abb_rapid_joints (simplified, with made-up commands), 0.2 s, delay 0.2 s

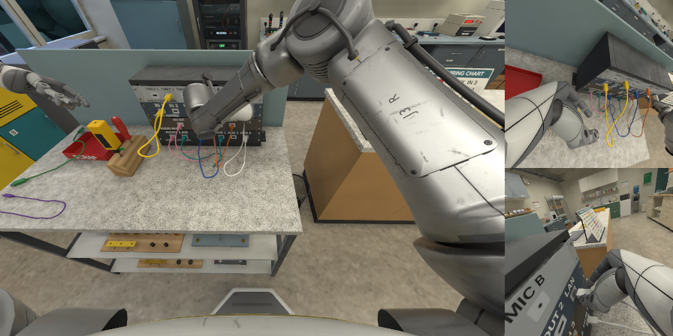R joints 117 10 -118 84 84 -90 -156, 735 31 1058, 74 -6 -68, -8 -100 0, 4, tips 16 33 135, 17 59 136, 7 48 67, -11 47 60. L joints 77 82 -90 40 -23 94 -172, 615 528 1165, -32 -85 -42, -81 1 59, 15, tips 15 -29 134, 17 -73 135, 7 -47 80, -11 -43 71. Torso joints 713. Base. Head 0 48. Camera 134 4 1410, 67 0 -74, 0 -100 0
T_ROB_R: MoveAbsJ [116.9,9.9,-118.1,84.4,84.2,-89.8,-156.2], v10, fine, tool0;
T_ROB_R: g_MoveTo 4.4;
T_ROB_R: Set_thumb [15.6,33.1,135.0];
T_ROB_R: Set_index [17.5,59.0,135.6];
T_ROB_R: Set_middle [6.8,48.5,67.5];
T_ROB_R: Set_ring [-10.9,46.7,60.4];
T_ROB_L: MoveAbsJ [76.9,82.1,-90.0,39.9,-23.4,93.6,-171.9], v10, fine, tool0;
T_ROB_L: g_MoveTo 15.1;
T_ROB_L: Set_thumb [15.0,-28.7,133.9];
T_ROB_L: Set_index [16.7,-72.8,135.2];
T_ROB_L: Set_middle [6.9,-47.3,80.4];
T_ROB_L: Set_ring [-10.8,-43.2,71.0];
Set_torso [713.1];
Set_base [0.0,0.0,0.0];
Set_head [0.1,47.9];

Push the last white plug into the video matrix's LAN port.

T_ROB_R: MoveAbsJ [116.5,9.7,-118.3,83.3,84.0,-89.5,-156.9], v30, fine, tool0;
T_ROB_R: g_MoveTo 0.0;
T_ROB_R: Set_thumb [18.6,68.7,120.0];
T_ROB_R: Set_index [24.0,26.8,117.6];
T_ROB_R: Set_middle [6.8,48.5,67.4];
T_ROB_L: MoveAbsJ [76.9,81.9,-90.1,39.6,-23.4,93.6,-171.9], v10, fine, tool0;
T_ROB_L: g_MoveTo 15.4;
T_ROB_L: Set_thumb [14.6,-28.4,133.9];
T_ROB_L: Set_index [16.6,-72.5,135.2];
T_ROB_L: Set_middle [6.8,-47.4,80.6];
T_ROB_L: Set_ring [-10.8,-43.2,70.4];
Set_base [0.1,0.0,0.0];
Set_head [0.1,47.7];
